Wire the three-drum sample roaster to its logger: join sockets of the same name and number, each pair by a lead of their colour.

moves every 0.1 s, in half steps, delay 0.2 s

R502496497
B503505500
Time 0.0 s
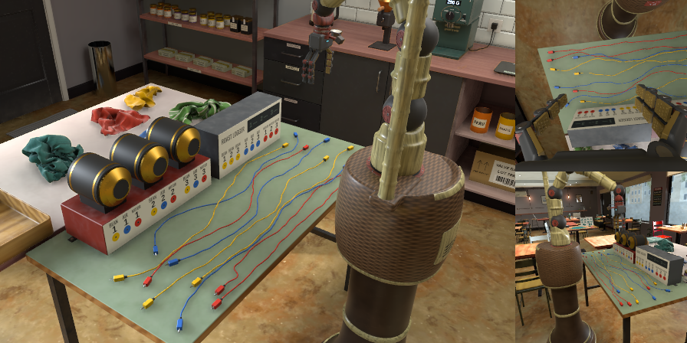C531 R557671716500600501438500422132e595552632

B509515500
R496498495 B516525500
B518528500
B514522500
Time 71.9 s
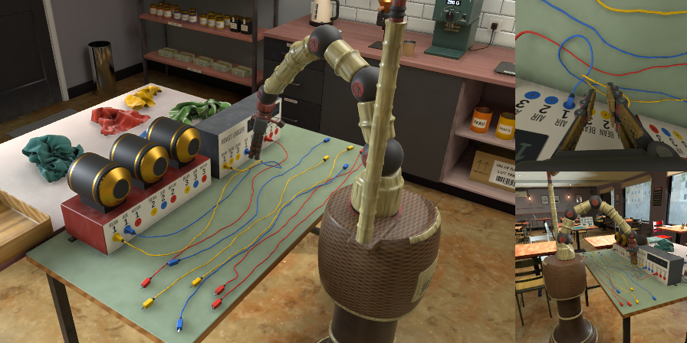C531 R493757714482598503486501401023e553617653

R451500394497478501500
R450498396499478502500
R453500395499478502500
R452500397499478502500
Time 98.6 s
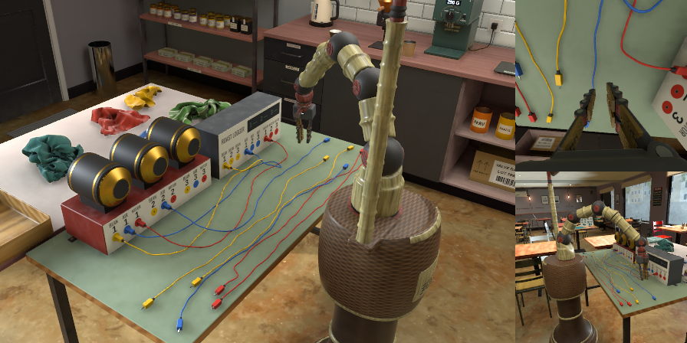C531 R560762774508599515412500548023e575632681

R573504577501524498500
R568512571503524499500
R561522559503524499500
R542526541503520499500
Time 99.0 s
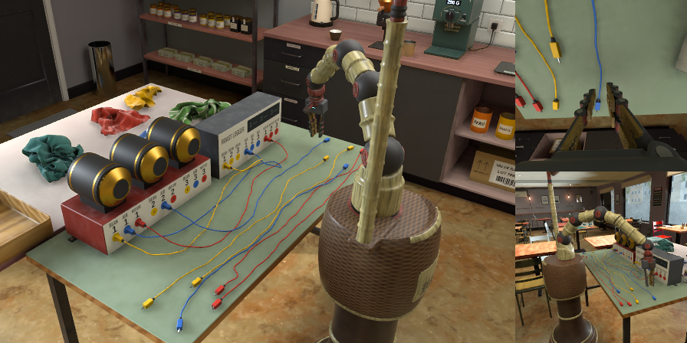C531 R576764790511599513422500563023e582643691

R525526524503516499500
R510518507501510498500
R503508499
R499502497
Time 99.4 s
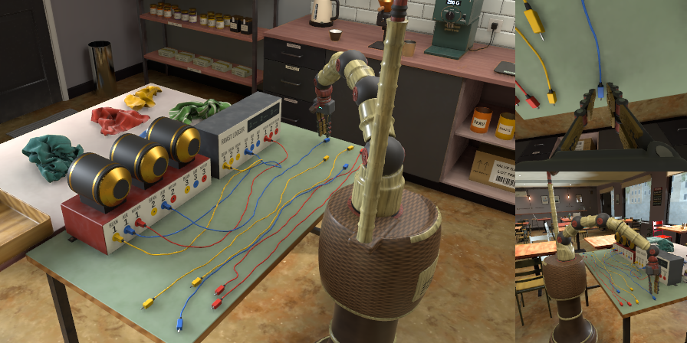C531 R582769797512599512430500572023e584652696

hold
hold
hold
hold
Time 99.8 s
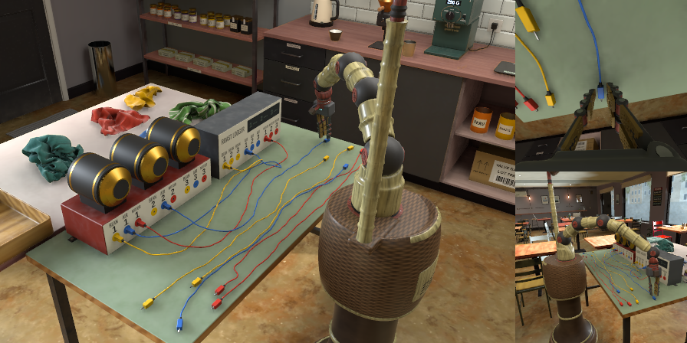C531 R582770797513598512431501572023e584653696

hold
R499494494
R498496492
R497496493
R499496494
hold
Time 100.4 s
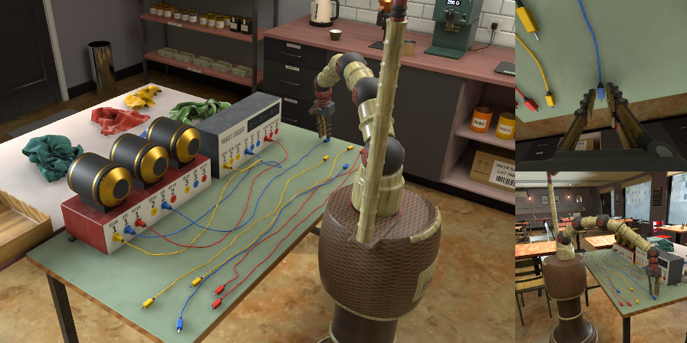C531 R582770797513598512431500572023e584652696

R501496496
hold
R501502496
R501508496
R501518496
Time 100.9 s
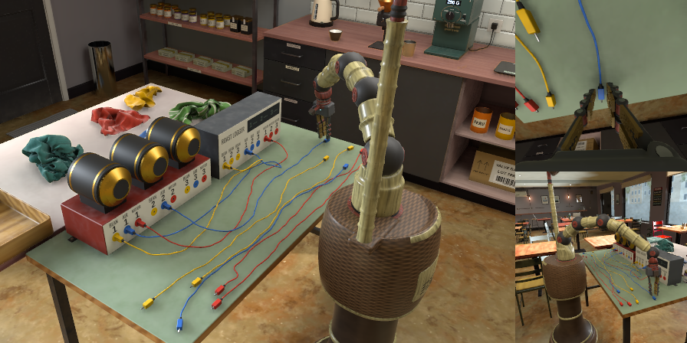C531 R582771796513598512431500572023e584652696

R499520497
R499518497
R499508497503500499500
hold
